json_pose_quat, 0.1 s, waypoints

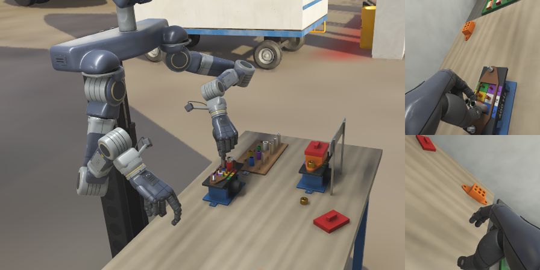R 383 -392 1007, 0 0 -100, 100 1 0, 69, tips 15 5 125, 24 88 126, 6 89 126, -10 40 66, -21 39 60. L 356 31 988, 0 0 -100, -72 70 0, 4, tips 16 -32 124, 16 -58 126, 7 -44 66, -10 -41 60, -22 -41 54. Base. Camera 992 -1176 1668, -47 79 -40, 87 48 -7
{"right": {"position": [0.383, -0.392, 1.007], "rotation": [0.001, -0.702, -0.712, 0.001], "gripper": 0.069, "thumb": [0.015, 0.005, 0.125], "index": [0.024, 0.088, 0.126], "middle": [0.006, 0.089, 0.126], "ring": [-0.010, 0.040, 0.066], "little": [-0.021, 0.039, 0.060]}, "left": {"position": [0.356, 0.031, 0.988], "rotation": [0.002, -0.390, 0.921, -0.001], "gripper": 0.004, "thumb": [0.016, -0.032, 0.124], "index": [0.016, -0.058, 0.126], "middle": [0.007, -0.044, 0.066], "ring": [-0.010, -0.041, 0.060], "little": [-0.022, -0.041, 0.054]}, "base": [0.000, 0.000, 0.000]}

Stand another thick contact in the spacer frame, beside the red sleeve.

{"right": {"position": [0.383, -0.393, 1.006], "rotation": [0.002, -0.701, -0.714, -0.002], "gripper": 0.070, "index": [0.024, 0.089, 0.126], "little": [-0.022, 0.039, 0.060]}, "left": {"position": [0.356, 0.032, 0.981], "gripper": 0.010, "thumb": [0.016, -0.027, 0.124], "index": [0.016, -0.063, 0.126], "middle": [0.007, -0.044, 0.065], "little": [-0.021, -0.041, 0.053]}}
